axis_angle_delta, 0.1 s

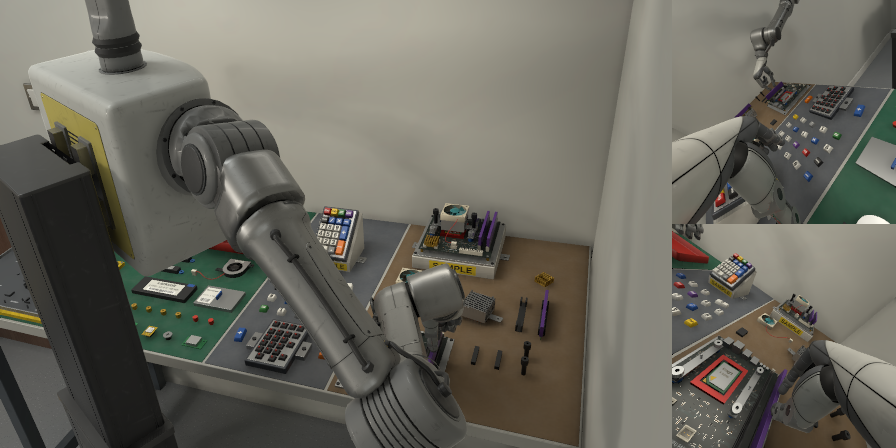R 401 -304 73, 0 6 -100, 89 46 3, 5, tips 16 35 134, 17 66 135, 7 47 80, -11 44 71. L 378 192 133, 0 0 -100, -14 99 0, 104, tips 9 10 133, 25 -112 135, 7 -113 135, -11 -113 131. Base. Camera -307 -903 880, 54 67 -51, 75 -66 -7

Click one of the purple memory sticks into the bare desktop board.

right position: 0.0 0.0 -0.8; rotation: -0.33 0.94 0.01 0.2; gripper: 0.6; thumb: 0.0 0.0 0.0; index: 0.0 0.0 0.0; middle: 0.0 0.0 0.0; ring: 0.0 0.0 -0.1
left position: 0.0 0.0 0.0; rotation: 0.36 0.93 0.06 0.1
base: 0.0 0.0 0.0
